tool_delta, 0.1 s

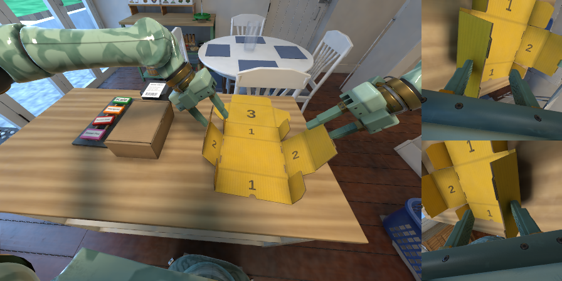R 288 272 254, -56 82 10, 81 57 -14, 61. L 9 269 304, 57 81 -10, 80 -58 -15, 60. Base. Camera 420, 0 77 63, 100 0 0

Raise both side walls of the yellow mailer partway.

R501462517500500500499 L499538518500500500499 B500500500
